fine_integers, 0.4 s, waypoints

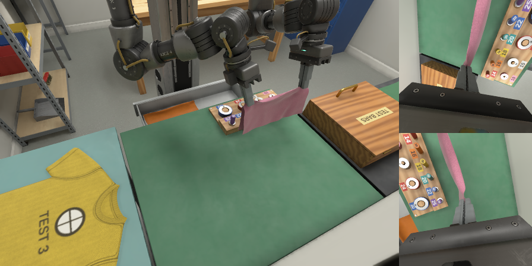R 416 -56 1002, 36 20 -91, 92 -25 31, 2. L 452 148 1002, 30 -8 -95, -94 15 -31, 2. Base. Camera 714 -448 1406, -52 38 -76, 57 82 2
41591,-5616,100172,23380,18800,6389,199,45172,14828,100216,-18991,22391,-3865,171,0,0,0

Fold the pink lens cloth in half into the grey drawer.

36005,-5241,100412,23204,18513,7127,293,39550,15118,100392,-18826,22102,-4603,280,8,0,5
